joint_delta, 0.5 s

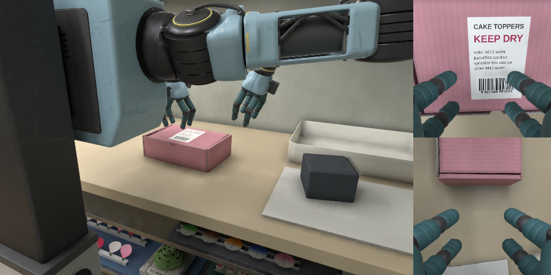R joints 118 76 -116 127 -77 68 -129, 405 -215 1025, 12 33 -93, 99 -8 10, 45, tips 18 -31 131, 19 30 131, -19 30 131, -19 -31 131. L joints 105 22 -108 107 -83 71 -13, 411 15 972, 4 -4 -100, -8 -100 4, 50, tips 19 33 131, 19 -33 131, -19 -33 131, -19 33 131. Torso joints 725. Base. Camera -339 -450 1223, 85 41 -33, 43 -90 1

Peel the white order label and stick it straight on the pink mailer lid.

R500500500499500500499501i500500500m500500500r500500500 L516849522616538475260495t500498500i500502500m500503500r500498500 B500500500
